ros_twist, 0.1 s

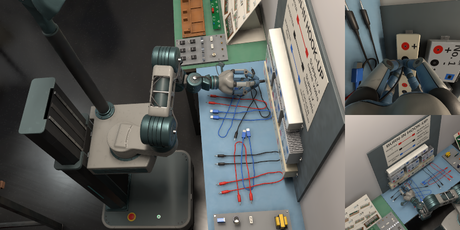R 597 268 90, 98 6 -17, 17 -70 69, 2, tips 0 -8 159, 11 0 159, 0 13 159, -10 0 159. Base. Camera 469 -580 1377, -15 48 -87, 99 3 -16

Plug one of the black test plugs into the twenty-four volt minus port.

twist: {linear: {x: 0.037, y: -0.001, z: 0.001}, angular: {x: 0.00, y: 0.00, z: 0.00}}
gripper: {position: 0.000}
thumb: {thumb_x: 0.000, thumb_y: 0.118, thumb_z: -0.093}
index: {index_x: -0.165, index_y: 0.000, index_z: -0.148}
middle: {middle_x: 0.000, middle_y: -0.162, middle_z: -0.143}
ring: {ring_x: 0.163, ring_y: 0.000, ring_z: -0.147}
cmd_vel: {linear: {x: 0.000, y: 0.000}, angular: {z: 0.00}}
